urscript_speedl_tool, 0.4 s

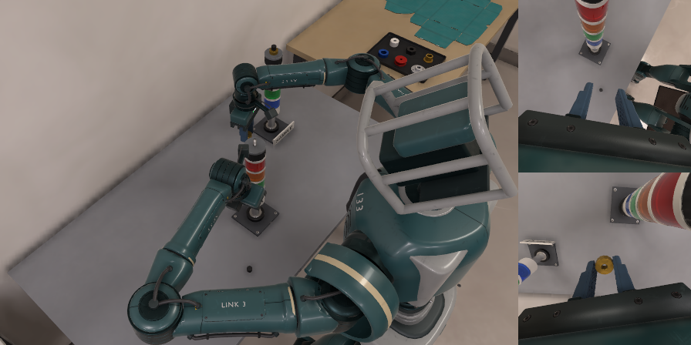R -34 973 892, 0 100 0, -40 0 -92, 27. L -28 921 622, 16 93 33, 90 0 -43, 38. Base. Camera 1239, 0 79 61, 100 0 0

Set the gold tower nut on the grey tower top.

speedl(in_tool([0.020, 0.061, -0.172, 0.00, -0.01, -0.67]), a=5) # right
rq_move(215) # right
speedl(in_tool([-0.107, 0.015, 0.209, -0.02, -0.31, 0.05]), a=5) # left
rq_move(168) # left
set_base([0.000, 0.000, 0.000])
